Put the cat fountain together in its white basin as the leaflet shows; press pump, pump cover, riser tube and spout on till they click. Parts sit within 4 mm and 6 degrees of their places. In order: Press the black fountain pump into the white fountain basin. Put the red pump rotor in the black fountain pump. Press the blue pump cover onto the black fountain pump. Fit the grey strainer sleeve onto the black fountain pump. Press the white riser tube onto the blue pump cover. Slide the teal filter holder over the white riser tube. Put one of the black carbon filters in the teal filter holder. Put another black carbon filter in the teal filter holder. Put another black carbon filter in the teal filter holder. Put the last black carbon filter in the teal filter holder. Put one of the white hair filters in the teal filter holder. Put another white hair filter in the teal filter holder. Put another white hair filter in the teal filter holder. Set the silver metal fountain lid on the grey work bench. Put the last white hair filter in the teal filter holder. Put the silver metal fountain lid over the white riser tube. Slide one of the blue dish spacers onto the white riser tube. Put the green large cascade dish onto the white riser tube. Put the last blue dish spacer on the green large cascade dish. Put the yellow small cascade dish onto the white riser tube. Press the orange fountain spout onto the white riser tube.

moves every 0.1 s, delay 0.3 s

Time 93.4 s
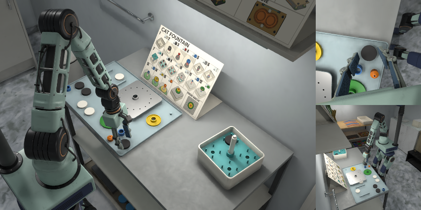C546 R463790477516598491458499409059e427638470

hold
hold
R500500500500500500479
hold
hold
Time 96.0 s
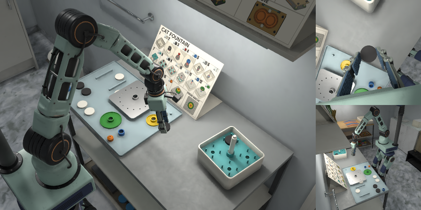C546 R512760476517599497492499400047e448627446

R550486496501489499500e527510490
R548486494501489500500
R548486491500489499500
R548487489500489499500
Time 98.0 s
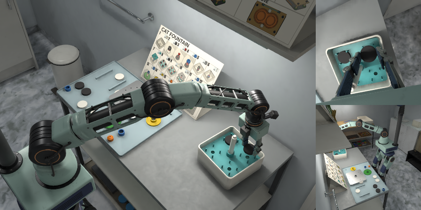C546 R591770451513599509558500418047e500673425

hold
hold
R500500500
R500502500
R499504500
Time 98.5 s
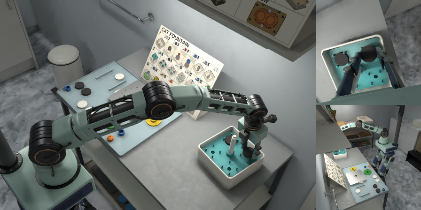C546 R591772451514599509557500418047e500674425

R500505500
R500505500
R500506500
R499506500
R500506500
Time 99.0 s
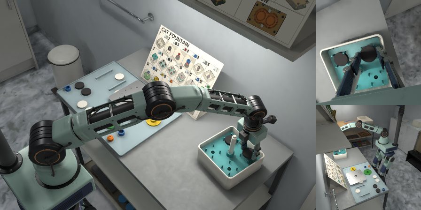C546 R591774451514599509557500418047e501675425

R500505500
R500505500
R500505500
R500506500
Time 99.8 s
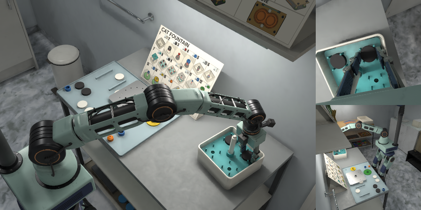C546 R591779451514599509557500418047e501678425

R500500500500500500506
hold
hold
R500499500
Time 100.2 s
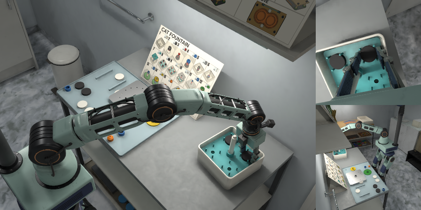C546 R591779451514599509557500418053e501677425

R500491500
R500480501
R497467505
R491462512500501500500
R481471525499502500500
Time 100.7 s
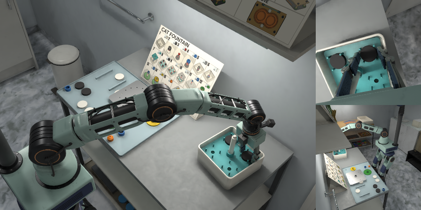C546 R591776451514599509557500418053e501675425

R473486537499503501506
R470496543499503501500
R469501543499504501500
R469504542500504502500
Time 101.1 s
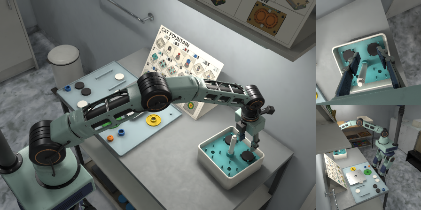C546 R585763459515599509556499417053e495663431

R469505543500504502500
R468505543499505501500
R467505542499505501500
R466505541500504501500
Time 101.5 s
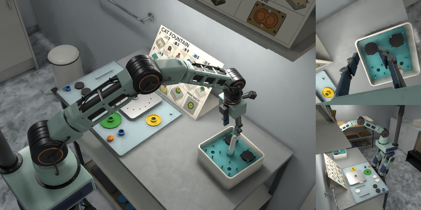C546 R572764478513599507551499414059e488659442

R465506539500505502500
R462506537499505502500
R460506536499505501500
R460505533500505501500
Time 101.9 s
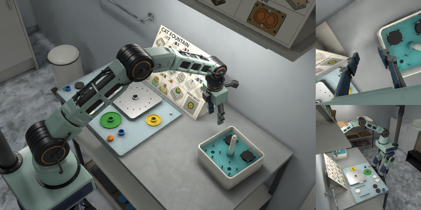C546 R558766496513599505544499410059e480657452

R458506532500505502500
R458506530499506502500
R456506528499506502500
R454505525500505501500
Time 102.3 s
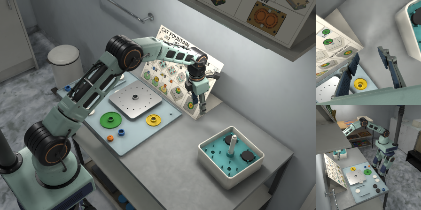C546 R540768511511599503537499407059e471656462

R453505523500505501500
R452506521500506502500
R451507520500506502500
R450506518500505502500
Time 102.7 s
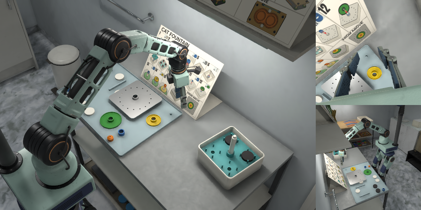C546 R521771523510599502529499404059e461654469

R449505516499505502500
R450505516499506502500
R450506516500506502500
R450506516500505502500
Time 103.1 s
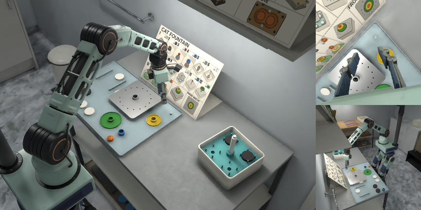C546 R499773532508600501520499402059e449652475

R450506516500505502500
R449506516500505502500
R450506515500505501500
R450505516500505501500
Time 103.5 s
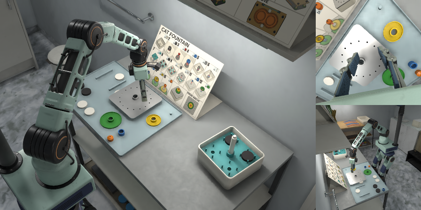C546 R477776539506600500512499401059e438652479

R449506516500505502500
R451506516500505502500
R450506516500504502500
R450505516500504501500
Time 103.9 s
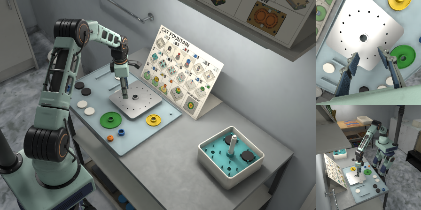C546 R455778546504600499504499400059e426654483

R450505516500504501500
R450506516500503501500
R451506516501503501500
R456505514501503501500
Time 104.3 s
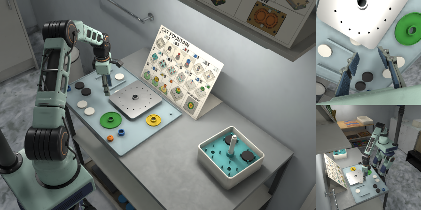C546 R433781553503600499497499400059e415658486

R463504512500503501500
R475505508
R486506505
R495503502
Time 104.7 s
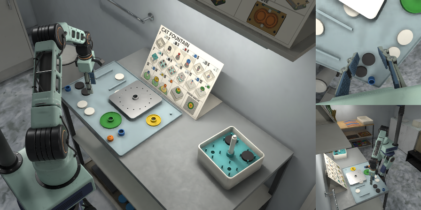C546 R413783560502600499492499400059e405664488

hold
hold
R500505500
R500511500
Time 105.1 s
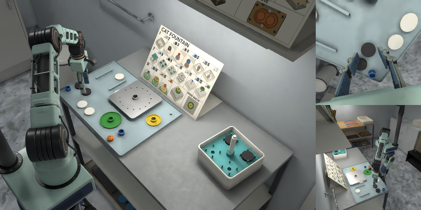C546 R408785562501600499491499400059e404667489

R500515500
R500514500
R500511500
R500507500
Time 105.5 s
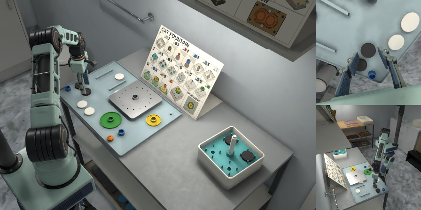C546 R408788562501600499491499400059e404669490

R500503500
hold
hold
R499500500501500500479
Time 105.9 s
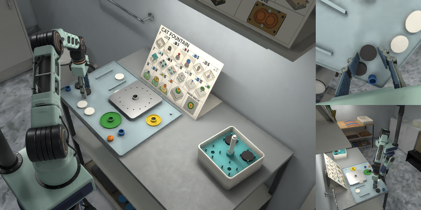C546 R408792562501600499491499400059e404671491

hold
R500500500
hold
hold
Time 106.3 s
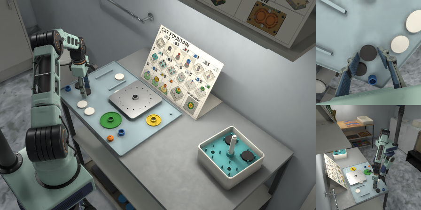C546 R407792562501600500491500400049e404671491

hold
hold
hold
R500490500
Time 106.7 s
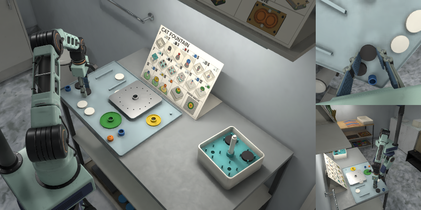C546 R407792562501600500491500400047e404671491

R502479499
R513472490500499500500
R526472480499497500500
R536476473499497501500
R541484470499496500500
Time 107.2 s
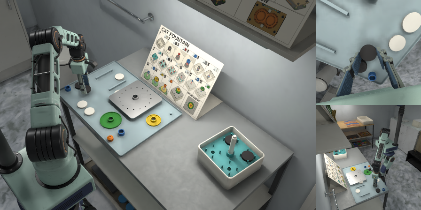C546 R410785560501600500492500400047e405664488

R543490468499496500500
R543493467499496500500
R543494467499495500500
R543494468499495499500
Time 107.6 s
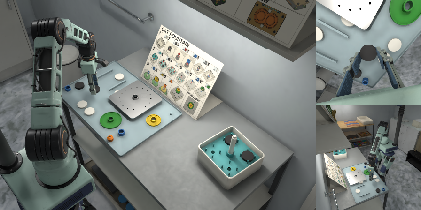C546 R427777547500600500498500400047e414650481

R543495468499495499500
R543495467499495500500
R544495467500494500500
R543495468500494500500
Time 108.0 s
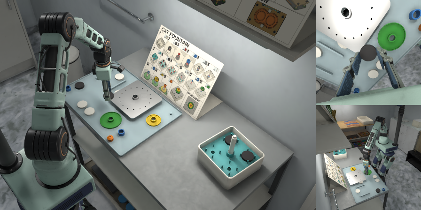C546 R445775533501600500505500400047e425642474

R543496467499495500500
R543496467499495500500
R543495468500494499500
R544495468500493499500
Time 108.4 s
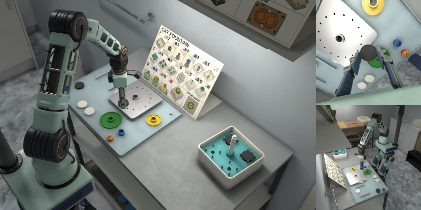C546 R464772518500600500514500401047e436637467

R543495467499494500500
R543495467499494500500
R543495467500494500500
R543495468500494500500
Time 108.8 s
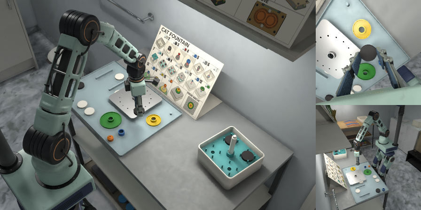C546 R483770504500600500523500403047e446634459

R544495468500494499500
R544495468500494499500
R543495467500494500500
R543496467499494500500
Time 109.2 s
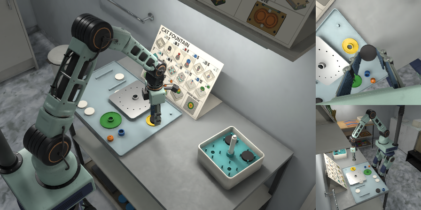C546 R502768489500600500533500405047e456633450

R543496468499494499500
R543495468500495499500
R543495467500495499500
R543495467500495499500
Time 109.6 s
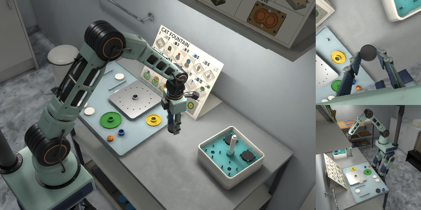C546 R521766475500600499541500409047e466635443

R543496468500495500500
R543496469500495500500
R543497468500495499500
R543497467500495499500
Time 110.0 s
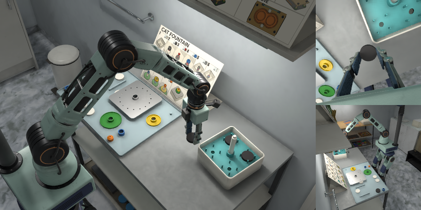C546 R539764460499600500548500412047e476639435

R544500467500496499500
R543504468500497499500
R536512473500497499500
R528517479500497499500
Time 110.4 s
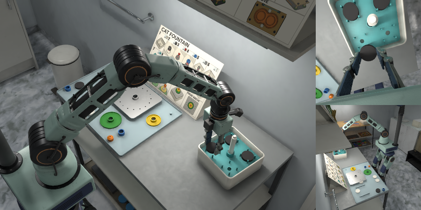C546 R558763446499600500554500416047e486647427

R516519488
R506517496
R500509501
hold
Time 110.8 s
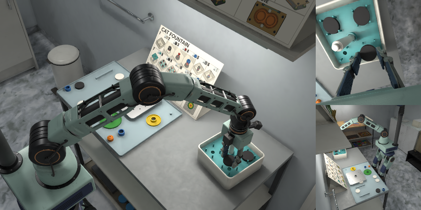C546 R571770436499600500558501418047e494658423

hold
R500500500
hold
R500502500
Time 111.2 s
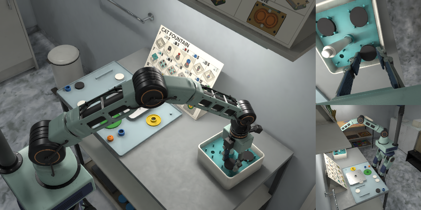C546 R571772437500600500558500418047e494659423

R500503500
R500504500
R500505500
R500506500
R500506500
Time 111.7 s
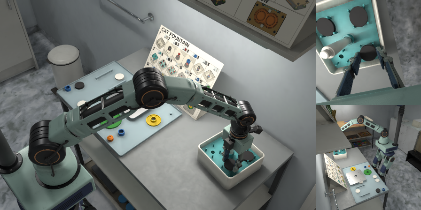C546 R571773436500600500558500418047e495660423

R500505500
R500505500
R500506500
R500506500
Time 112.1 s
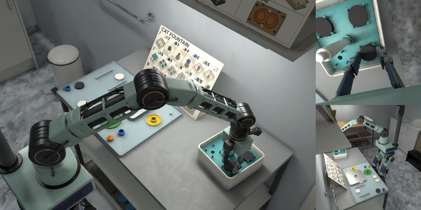C546 R571776436500600500558500418047e496661423

R500506500
R500505500
R500503500
hold
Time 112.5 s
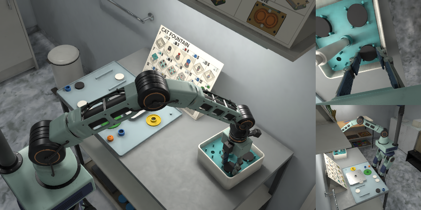C546 R571778436500600500558500418047e496663423

hold
R500501500500500501510
R500501500500500501506
R500500500
hold
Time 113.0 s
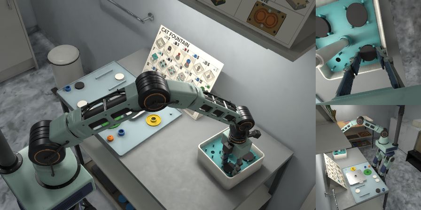C546 R571779436500600500558500418047e497663423

R500495500
R500486500
R498476502
R493466506500501500500
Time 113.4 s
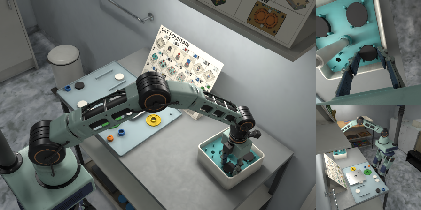C546 R570779437499600500558501418053e496663423

R482466514500502500500
R470477523500504500500
R461491530499505500506
R458498532499505500500
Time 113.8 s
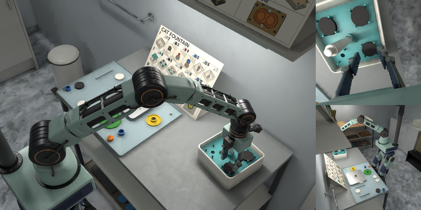C546 R568767438500600500557500418053e491653424

R459501532500506501500
R459503532500506501500
R459505532500506501500
R458506532500507501500
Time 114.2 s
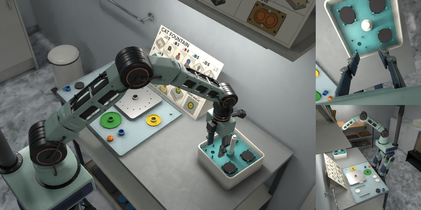C546 R552763451501600499551499414059e480643431

R458506532500507501500
R458505533500507500500
R459505532500508500500
R458505532500508501500
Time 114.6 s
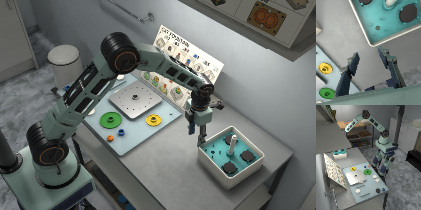C546 R534765466500600499541499409059e471638439

R459506532500508501500
R459506533501508500500
R459505532500508500500
R459505532500508501500
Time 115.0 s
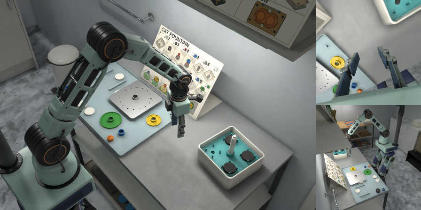C546 R516768480500600499530499405059e462635448

R459506532500508501500
R459506531500508500500
R458506532500509500500
R458505532501509500500
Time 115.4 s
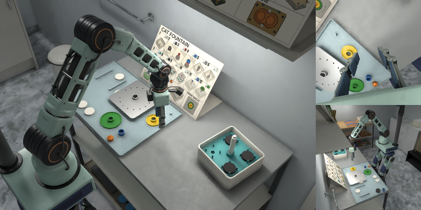C546 R498770494500600499518499402059e452635456

R458505532501508501500
R458505532500508501500
R460506532500508500500
R460506533500508500500
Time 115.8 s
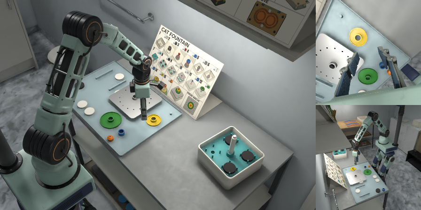C546 R479772509501600499505499400059e442636464

R458506532501508500500
R458505532501508500500
R459505532500508500500
R459505532500508501500
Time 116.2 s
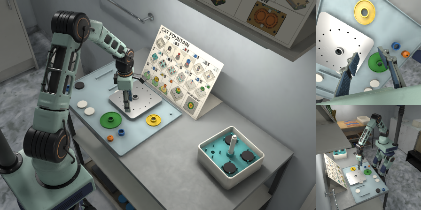C546 R462775523501600499492499400059e430641472

R458506532501507501500
R459506532501507500500
R459506532501507500500
R458506532500507500500
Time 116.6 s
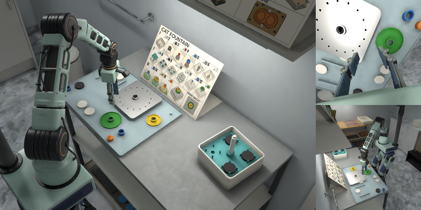C546 R443777537500600499480499402059e419647479

R458506533500507500500
R459506533501506500500
R460505531501505500500
R459505531501505501500
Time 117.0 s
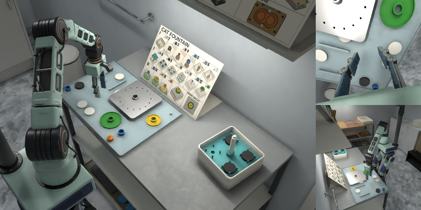C546 R425780551501600498469499405059e409657485

R460506531501505501500
R466505527501504500500
R473505521501503500500
R484505513
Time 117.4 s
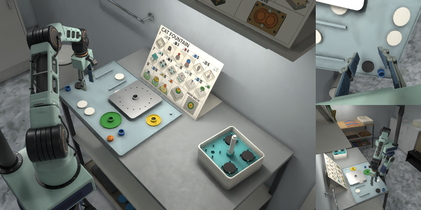C546 R407782566501600499461499408059e401671490

R492505507
hold
R499500501
hold
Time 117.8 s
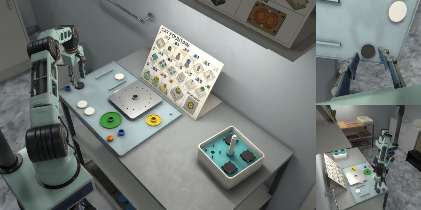C546 R397785573501600499458500409059e398681493

hold
R500505500
R500511500
R500515500
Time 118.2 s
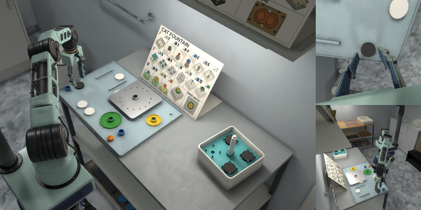C546 R397785574501600499458500409059e398681493

R500514501
R500511501
R500507500
R500504500
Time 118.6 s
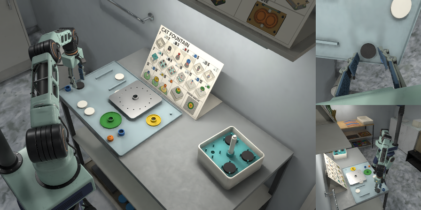C546 R397790574501600499458500409059e398685494

R500501500
hold
R500500500500500500479
R500500500
